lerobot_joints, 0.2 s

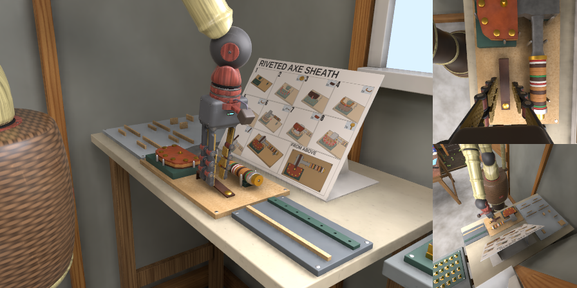R joints 32 9 54 85 12 37 -129, 461 -225 39, -1 15 -99, 100 -5 -2, 31. Torso joints 282. Base. Camera -28 -859 371, 58 75 -32, 79 -61 0
{"j1.pos": 31.7, "j2.pos": 9.3, "j3.pos": 53.8, "j4.pos": 85.4, "j5.pos": 12.0, "j6.pos": 37.1, "j7.pos": -128.6, "grip.pos": 24, "t1.pos": 282.4, "forward.pos": 0.0, "left.pos": 0.0, "turn_left.pos": 0.0}

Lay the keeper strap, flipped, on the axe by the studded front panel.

{"j1.pos": 31.4, "j2.pos": 9.7, "j3.pos": 54.1, "j4.pos": 85.3, "j5.pos": 11.3, "j6.pos": 36.2, "j7.pos": -127.7, "grip.pos": 24, "t1.pos": 282.4, "forward.pos": 0.0, "left.pos": 0.0, "turn_left.pos": 0.0}
